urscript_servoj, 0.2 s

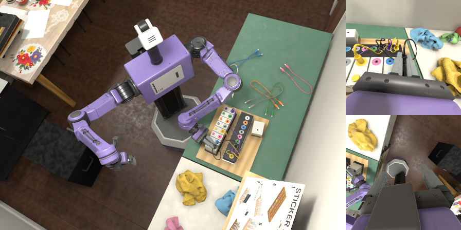R joints 154 67 52 91 -8 -146 101, 438 -419 1210, 0 0 -100, -36 -93 0, 94. L joints 87 12 70 106 -26 131 70, 532 21 948, 88 29 -39, 31 -95 0, 12. Torso joints 751. Base. Camera 901 -167 2490, -39 6 -92, 51 84 -17
servoj([2.6910, 1.1623, 0.9061, 1.5897, -0.1371, -2.5556, 1.7603]) # right
rq_move(0) # right
servoj([1.5118, 0.2054, 1.2269, 1.8507, -0.4588, 2.2813, 1.2202]) # left
rq_move(224) # left
set_torso([0.751])
set_base([0.000, 0.000, 0.0000])

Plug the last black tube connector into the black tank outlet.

servoj([2.6748, 1.1513, 0.9121, 1.5730, -0.1428, -2.5481, 1.7471]) # right
servoj([1.4686, 0.2129, 1.2397, 1.8278, -0.4363, 2.2397, 1.2287]) # left
rq_move(254) # left
set_torso([0.750])
set_base([0.000, 0.000, -0.0003])
